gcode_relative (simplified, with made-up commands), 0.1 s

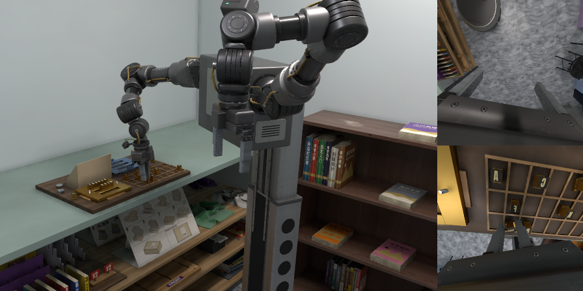R 276 -366 47, -9 9 -99, -70 -71 0, 25. L 383 504 420, 0 0 -100, 0 100 0, 110. Base. Camera 888 1362 762, -46 -84 -30, -88 47 4

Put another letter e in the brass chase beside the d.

T1 G91 G1 X0.0 Y0.0 Z0.0 A0.0 B0.0 C0.0 S1.1
